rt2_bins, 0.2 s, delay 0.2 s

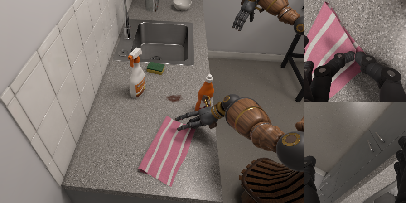R 699 -237 166, 0 0 -100, 0 100 0, 126, tips 0 -75 145, 23 74 147, 0 74 147, -23 74 147. L 406 502 30, 49 32 -81, -32 -80 -50, 0, tips 0 8 146, 23 -78 145, 0 -7 148, -23 -78 145. Camera 8 1060 878, 54 -44 -72, -63 -78 0

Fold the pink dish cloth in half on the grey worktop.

0 128 128 128 128 128 128 0 128 128 128 128 128 128 128 128 128 128 128 128 128 127 128 117 144 133 207 128 136 129 128 124 124 128 119 130 128 124 125
